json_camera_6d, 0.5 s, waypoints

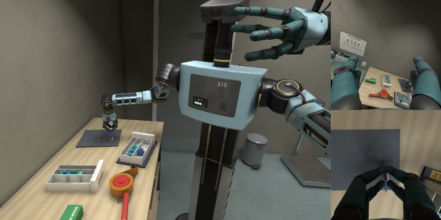R -357 120 1226, -7 80 60, 99 -1 12, 0, tips 19 -7 131, 19 6 131, -19 9 131, -19 -9 131. L 158 -155 367, -100 0 9, 6 -70 71, 112, tips 19 66 131, 19 -66 131, -19 -66 131, -19 66 131. Base. Camera 679, 4 -93 -37
{"right": {"position": [-0.357, 0.120, 1.226], "rotation": [-0.100, -0.606, 0.789, 0.993, -0.008, 0.120], "gripper": 0.000, "thumb": [0.019, -0.007, 0.131], "index": [0.019, 0.006, 0.131], "middle": [-0.019, 0.009, 0.131], "ring": [-0.019, -0.009, 0.131]}, "left": {"position": [0.158, -0.155, 0.367], "rotation": [-0.060, -0.715, -0.697, 0.062, -0.699, 0.712], "gripper": 0.112, "thumb": [0.019, 0.066, 0.131], "index": [0.019, -0.066, 0.131], "middle": [-0.019, -0.066, 0.131], "ring": [-0.019, 0.066, 0.131]}, "base": [0.000, 0.000, 0.000]}

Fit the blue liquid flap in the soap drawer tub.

{"right": {"position": [-0.357, 0.097, 1.216], "rotation": [-0.106, -0.606, 0.788, 0.992, -0.009, 0.126], "gripper": 0.000, "thumb": [0.019, -0.004, 0.129], "index": [0.019, 0.001, 0.129], "middle": [-0.019, 0.005, 0.129], "ring": [-0.019, -0.005, 0.129]}, "left": {"position": [0.159, -0.155, 0.367], "rotation": [-0.060, -0.715, -0.697, 0.062, -0.699, 0.712], "gripper": 0.112, "thumb": [0.019, 0.066, 0.131], "index": [0.019, -0.066, 0.131], "middle": [-0.019, -0.066, 0.131], "ring": [-0.019, 0.066, 0.131]}, "base": [0.000, 0.000, 0.000]}
